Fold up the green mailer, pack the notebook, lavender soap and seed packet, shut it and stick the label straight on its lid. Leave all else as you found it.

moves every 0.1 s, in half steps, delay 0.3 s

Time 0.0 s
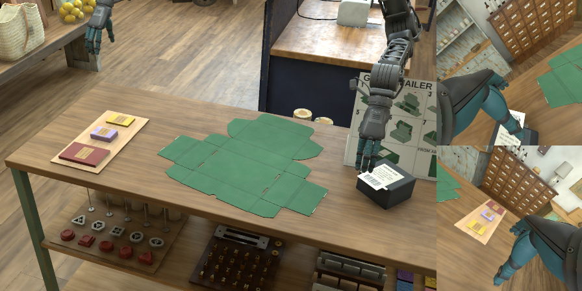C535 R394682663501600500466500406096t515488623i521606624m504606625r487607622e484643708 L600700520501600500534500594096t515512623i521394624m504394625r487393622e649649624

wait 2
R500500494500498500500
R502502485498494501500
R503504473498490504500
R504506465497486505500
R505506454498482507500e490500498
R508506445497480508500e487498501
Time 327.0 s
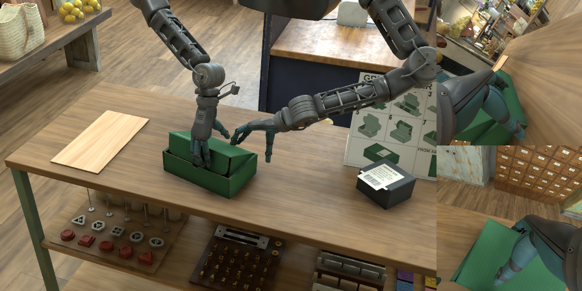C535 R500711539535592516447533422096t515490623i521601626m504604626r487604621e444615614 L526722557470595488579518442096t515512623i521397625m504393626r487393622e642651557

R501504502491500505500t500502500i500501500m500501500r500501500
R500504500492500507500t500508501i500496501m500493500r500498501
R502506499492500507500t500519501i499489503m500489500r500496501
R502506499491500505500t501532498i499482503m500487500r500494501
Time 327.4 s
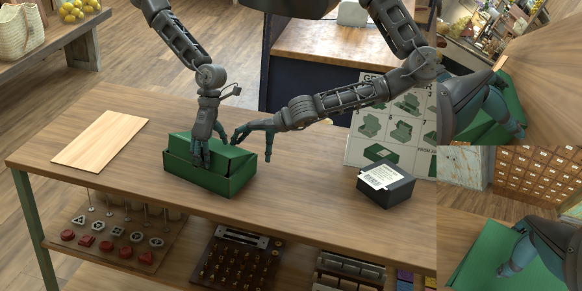C535 R500712539532594510446526420088t515500624i521602626m504603625r487602621e444615614 L526722557470595488579517442096t515512623i521397625m504393626r487394622e642651557

R501508502491500505500t501530497i499483503m500489500e502502499 Lr501526504
R503508503491500505500t502525493i500482500m500482498e503502497
R504508505493500504500t499474500i500498497m500497500r500495499
R504508505495500504500t499469499i501500496m500497499 Lr501526504
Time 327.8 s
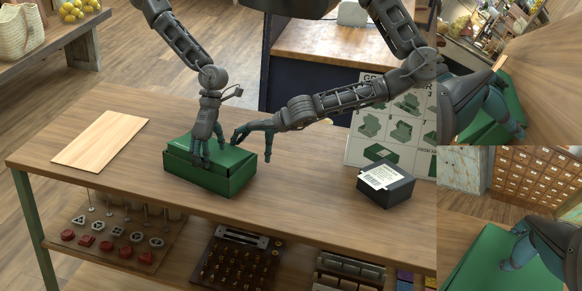C535 R499713537527596504445519418063t516517625i521595627m504596625r487599622e444616614 L526722557471595488580517442096t515512623i521397625m504393626r487394622e642651557

Rt499466499i501501496
Rt500486499r500499500 Lr501525504
Rt500501500
Rt500500501i500506501m499504501r500504500
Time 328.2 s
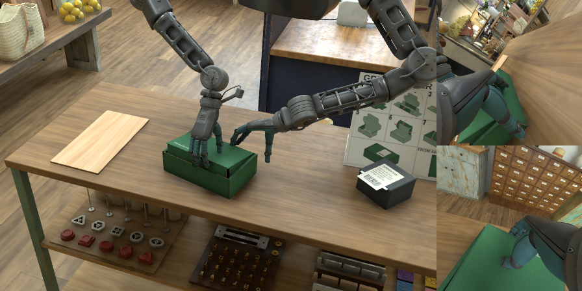C535 R498714537524597499445513418065t515511625i521591625m504592625r487592621e444616613 L526722557471595488580517442096t515512623i521397625m504393626r488394622e642651557

R501502502502500499500t500496501i500510501m499508501r501506500
R499502498503500497500i499508501m499508500r501507500 Lr501525503
R496500493503500497500t500498500i499503501m500505500r500506500
R495498491i500499501m501501500r500503500
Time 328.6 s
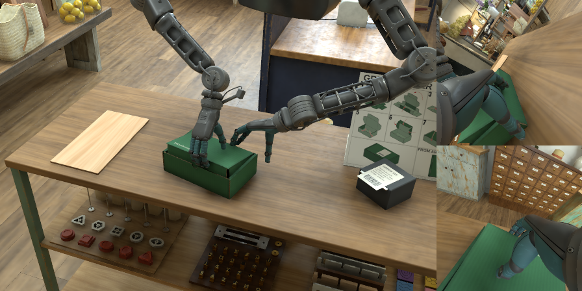C535 R498714537523597498445512418080t515499624i522593624m504593625r487593621e444617613 L526722557471595488580517442096t515512623i521397625m504393626r488394622e642651557

R496500493
R498506494498500501500r500499500 Lr501524503
R499512496494500502500
R499514498491500505500
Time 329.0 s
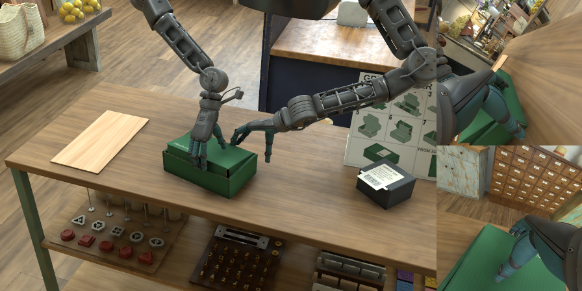C535 R498714536525597500445514418092t515494625i521601625m504601625r488601621e445616613 L526722557471595488580517442096t515512623i521397625m504393626r487394622e642651557

R500514500490500506500
R500516500490500506500 Lr501523503
R500516500491500508500
R500516500491500508500
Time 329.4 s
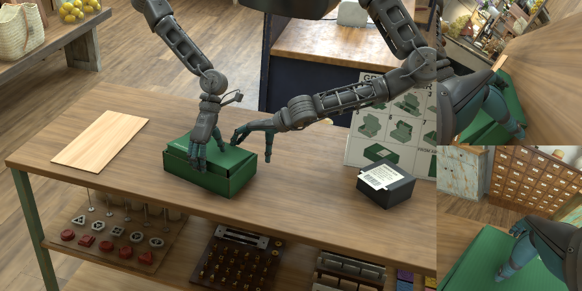C535 R497716535523597497445510417092t515493624i521600625m504600626r488600621e445618613 L526722557471595488580517442096t515512623i521397625m504393626r487394622e642651557

R502510499493500504500 Lr502523503
hold
Rt500504501
Rt500505501 Lr502522503
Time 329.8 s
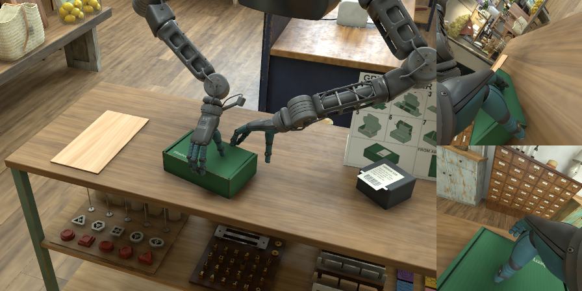C535 R497719534518598490444502417094t515491624i521600625m504600626r488600621e446621613 L526722557471595488580517442096t515512623i521397625m504393626r487394622e642651557

Rt500506501
hold
R503508503t500507501e500516506
Rt500507502e491544524 Lr502521503
R501510504t500508502e489566536
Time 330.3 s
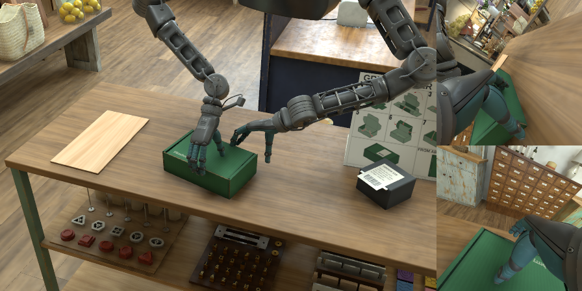C535 R497719534518598489445501417095t515491623i521600625m504600626r488600621e446622614 L526722557471595488580517442096t515512623i521396625m504393626r487394622e642651557

Re493578543
Rt500508502e500580545 Lm500501500
Re505578546
R501512504t500508502e514578546 Lm499501500r502521504
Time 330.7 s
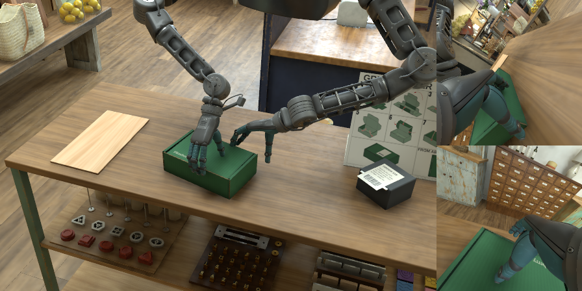C535 R497718534518598490445501417094t515492624i521600625m504600626r488600621e444628618 L526722556471595488580517442096t515512623i521396625m504393625r487394622e642651557

Re521576545
R500512506498502504500t501508502e527574546 Lr502520504
Re534574545
R501512504497500503500e539570545
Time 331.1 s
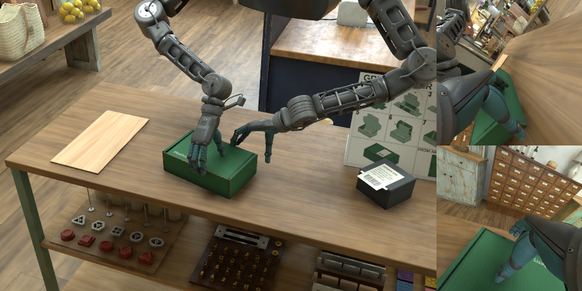C535 R497718534519598490445502417093t514493624i521600625m504600626r488600621e444644627 L526722556472595488580517443096t515512623i521396625m504394625r488394622e642652557

Re545566543
R501514504t501507501e552564542
Re560560541
Re565556538
